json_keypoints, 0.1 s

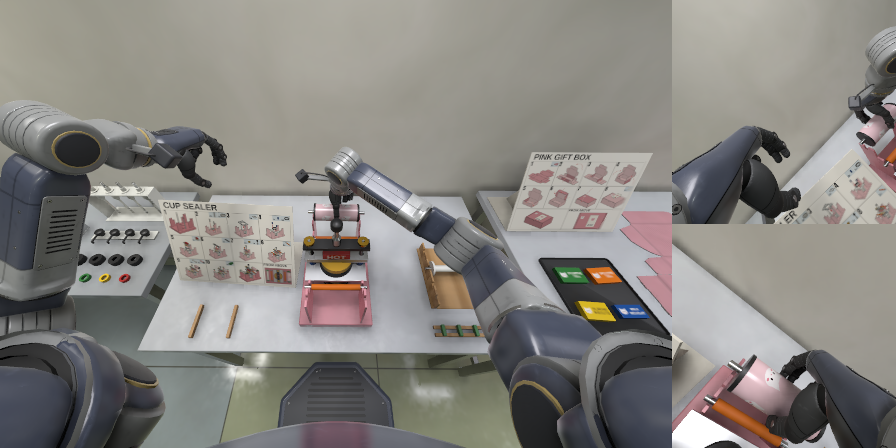R 588 -1 962, -21 0 -98, 98 0 -21, 49, tips 15 14 124, 24 78 125, 6 78 126, -10 42 56, -22 41 51. L 502 272 1191, 25 -7 -97, -93 26 -26, 44, tips 15 -17 124, 24 -76 125, 6 -76 125, -10 -40 66, -21 -40 59. Base. Head 0 52. Camera 110 2 1508, 61 0 -79, 0 -100 0
{"right": {"points": [612.7, -1.3, 1079.5, 554.1, -0.6, 969.2, 621.4, -0.8, 954.9], "thumb": [15.2, 13.8, 124.3], "index": [23.7, 77.6, 125.4], "middle": [6.2, 77.6, 125.7], "ring": [-9.8, 41.9, 56.1], "little": [-21.6, 41.1, 50.9]}, "left": {"points": [472.6, 279.9, 1306.7, 472.4, 279.8, 1182.5, 532.0, 263.5, 1198.9], "thumb": [15.2, -17.1, 124.0], "index": [23.5, -75.7, 124.7], "middle": [5.8, -76.3, 124.8], "ring": [-10.1, -40.2, 66.2], "little": [-21.2, -39.5, 59.5]}, "base": [0.0, 0.0, 0.000], "head": [0.000, 0.908]}

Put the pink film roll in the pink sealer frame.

{"right": {"points": [613.0, -1.3, 1075.7, 561.6, -1.7, 964.0, 614.2, -2.0, 952.7], "thumb": [17.1, 44.4, 117.1], "index": [22.4, 60.8, 122.1], "middle": [5.5, 58.8, 120.1], "ring": [-10.0, 42.2, 56.1], "little": [-20.9, 40.3, 51.3]}, "left": {"points": [472.5, 279.5, 1306.9, 472.1, 279.6, 1182.7, 531.8, 263.3, 1199.0], "thumb": [15.1, -17.2, 124.0], "index": [23.5, -75.8, 124.8], "middle": [5.8, -76.4, 124.8], "ring": [-10.2, -40.2, 65.9], "little": [-20.9, -39.6, 59.5]}, "base": [0.1, 0.0, 0.000], "head": [-0.003, 0.906]}
